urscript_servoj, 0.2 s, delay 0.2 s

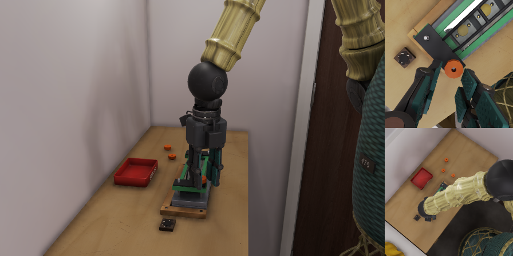R joints 155 -3 20 126 -12 -30 100, 562 -50 985, 1 0 -100, -94 -35 -1, 32. Torso joints 609. Camera 631 662 1364, -5 -94 -34, -100 5 1
servoj([2.7088, -0.0568, 0.3559, 2.1952, -0.2009, -0.5187, 1.7388])
rq_move(182)
set_torso([0.609])

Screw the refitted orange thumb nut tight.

servoj([2.6504, 0.1391, 0.4559, 2.2298, -0.5983, -0.5864, 1.1293])
